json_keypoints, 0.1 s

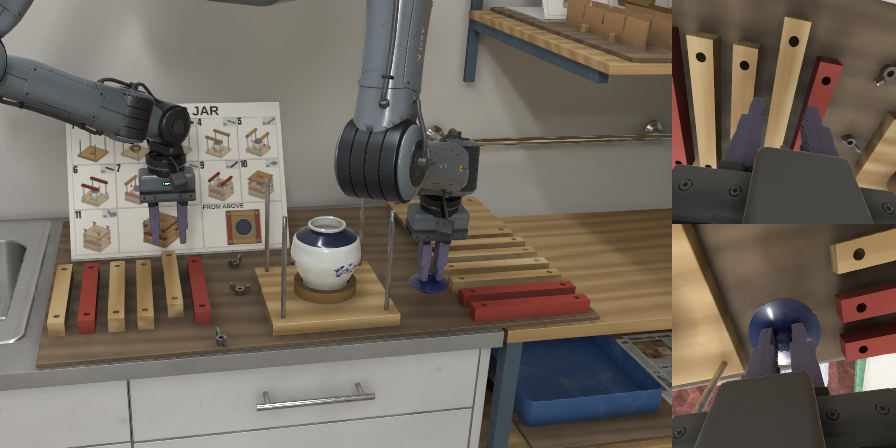R 277 -227 81, 9 6 -99, 60 -80 0, 16. L 132 218 98, 0 0 -100, 65 -76 0, 36. Base. Camera -933 -631 680, 83 40 -38, 45 -89 4
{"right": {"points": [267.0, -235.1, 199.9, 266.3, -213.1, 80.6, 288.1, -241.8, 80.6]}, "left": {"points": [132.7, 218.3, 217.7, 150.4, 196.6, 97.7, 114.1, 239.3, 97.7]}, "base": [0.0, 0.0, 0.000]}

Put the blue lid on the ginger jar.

{"right": {"points": [285.8, -222.6, 253.6, 293.0, -208.4, 134.2, 301.1, -226.7, 134.2]}, "left": {"points": [133.1, 218.5, 217.7, 150.9, 196.8, 97.8, 114.6, 239.5, 97.7]}, "base": [0.0, -0.1, 0.000]}
